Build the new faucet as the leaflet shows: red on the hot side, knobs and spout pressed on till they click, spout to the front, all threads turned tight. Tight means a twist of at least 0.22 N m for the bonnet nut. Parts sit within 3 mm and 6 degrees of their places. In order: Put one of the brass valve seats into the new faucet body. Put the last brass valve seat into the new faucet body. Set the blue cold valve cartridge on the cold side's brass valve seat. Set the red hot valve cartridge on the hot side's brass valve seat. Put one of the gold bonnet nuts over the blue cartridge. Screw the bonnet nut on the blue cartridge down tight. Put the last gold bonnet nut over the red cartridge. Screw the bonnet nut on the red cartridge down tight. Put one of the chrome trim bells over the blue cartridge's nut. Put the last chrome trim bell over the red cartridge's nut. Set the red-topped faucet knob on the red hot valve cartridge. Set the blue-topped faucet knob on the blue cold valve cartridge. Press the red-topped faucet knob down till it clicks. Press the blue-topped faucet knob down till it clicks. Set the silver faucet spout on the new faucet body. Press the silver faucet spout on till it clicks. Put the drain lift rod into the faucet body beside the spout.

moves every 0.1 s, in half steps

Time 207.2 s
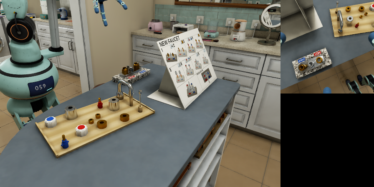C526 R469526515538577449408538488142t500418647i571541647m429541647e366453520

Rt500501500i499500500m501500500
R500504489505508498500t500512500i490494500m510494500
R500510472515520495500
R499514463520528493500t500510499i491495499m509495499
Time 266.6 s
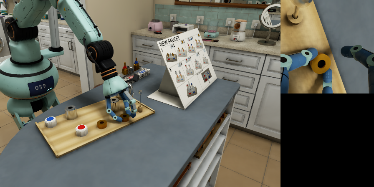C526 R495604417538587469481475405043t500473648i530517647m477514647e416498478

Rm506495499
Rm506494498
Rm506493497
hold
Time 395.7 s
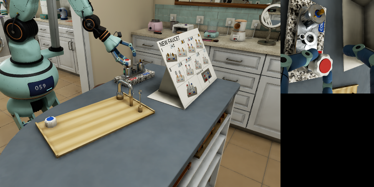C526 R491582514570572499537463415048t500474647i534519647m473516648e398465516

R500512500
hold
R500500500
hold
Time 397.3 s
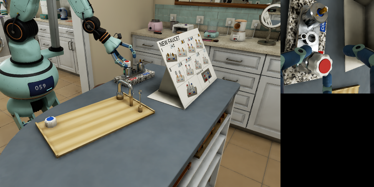C526 R491583514570572499537463415061t500462647i533519647m467519647e400465516

hold
hold
R491470495500502500500
R480444484501508498500
R465456457503518499500
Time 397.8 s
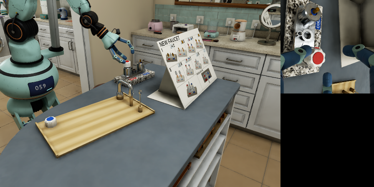C526 R488575511570571496533463413060t500462647i533519647m467519647e393462516

R456482434505528498500
R458498424505534498500
R461506428503536497500
R461508432503536499500
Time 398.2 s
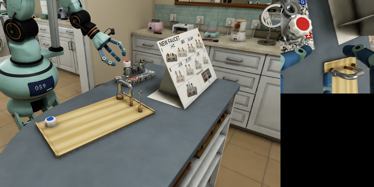C526 R478575495569570482509466406060t500462647i533519647m467519647e387459514

R463508435503536499500
R464510437501538498500
R467510439501538498500
R467512441498536499500
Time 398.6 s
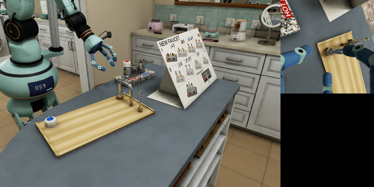C526 R470577481563570465483468407060t500462647i533519647m467519647e386459513

R469512441498536499500
R470512444497536501500
R471512446497536501500
R471512446497536501500
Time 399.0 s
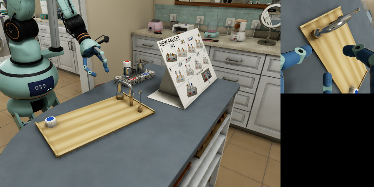C526 R463579469551569449459467415060t500462647i533519647m467519647e389461511

R471512446497536501500
R472512449497536503500
R474512450495536502500
R474512450495536502500
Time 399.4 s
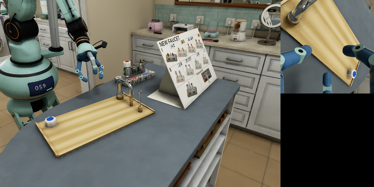C526 R457582457535569436438465429060t500462647i533519647m467519647e393463509

R476512450497536503500
R474512450499536504500
R476512450499536504500
R476512450497536503500
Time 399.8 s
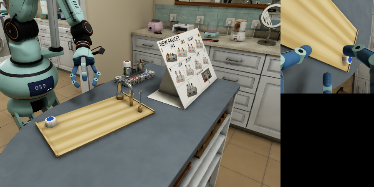C526 R451585446515569429423463448060t500462647i533519647m467519647e398467505

R476512450497536503500
R476512450499536502500
R476514450500536500500
R476514450500534500500
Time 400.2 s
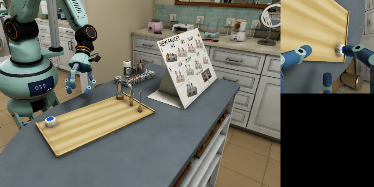C526 R445588435494569428412463471060t500462647i533519647m467519647e404472500

R476514450500534500500
R475514448500534500500
R473516447502536501500
R472518445503536499500
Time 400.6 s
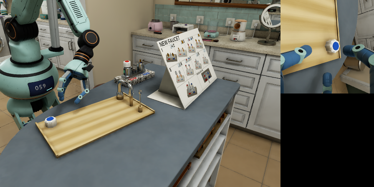C526 R438591423475570433407463495060t500462647i533519647m467519647e408478493

R472520443501534498500
R475524448501528498500
R478528457501522498500
R486520475
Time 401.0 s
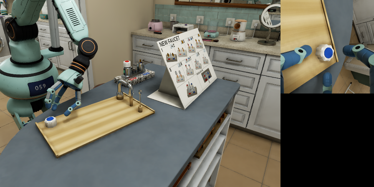C526 R433597413464571440408464513060t500462647i533519647m467519647e410486485

hold
R499500502500500500500
hold
hold
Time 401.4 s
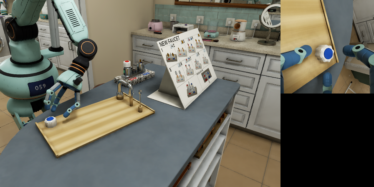C526 R432597413464571440408464514060t500462647i533519647m467519647e410486484

R487510482500504500500
R475520469498508499500
R479522471
R486518480500502500500
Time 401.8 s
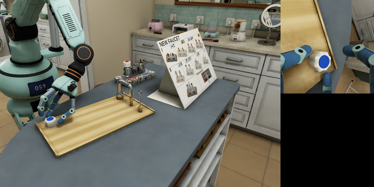C526 R428601407461571441408464517060t500462647i533519647m467519647e410489480

R493514489
R496510492
hold
hold
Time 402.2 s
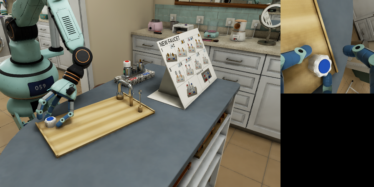C526 R428603406461571441408464517060t500462647i533519647m467519647e411491478

hold
R497500501
R495500502
hold
hold
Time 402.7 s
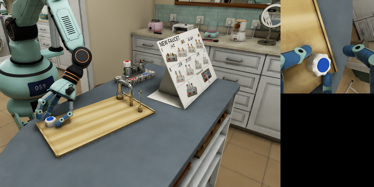C526 R427603406461571441408464517060t500462647i533519647m467519647e410490479

hold
Rt500510499m506496500
hold
Rt500509499m506496500
Rt500504500m506497500
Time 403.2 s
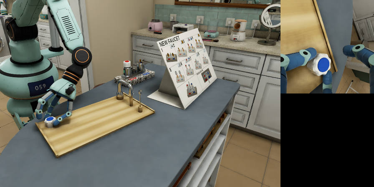C526 R427603406461571441408464517050t500471646i533519647m472516647e410490479

Rt500505500m506496500
Rt500507500m506495499
Rt500509499m507494498
Rt500509498m508492497
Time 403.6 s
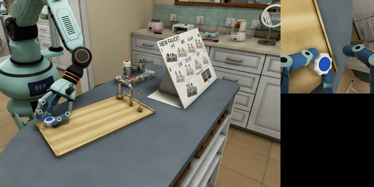C526 R427603406461571441408464517048t500474648i533519647m474517648e410491479

Rt500509497m507490497
Rt500508496m506488497
hold
hold
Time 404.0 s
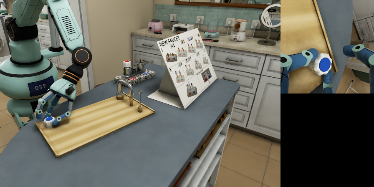C526 R427603406461571441408464517048t500474647i533519647m473516648e410491479

R509474516502494501500
R520452533502490501500
R534452558504482501500
R548464578506474502500
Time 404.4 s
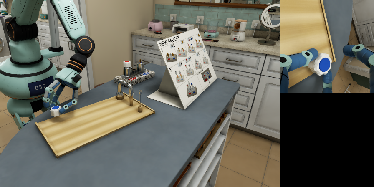C526 R433594416467572438407463506048t500474647i533519647m472516648e408484485

R553470586505470504500
R553472586504470501500
R551474585504470501500
R553474586504468501500
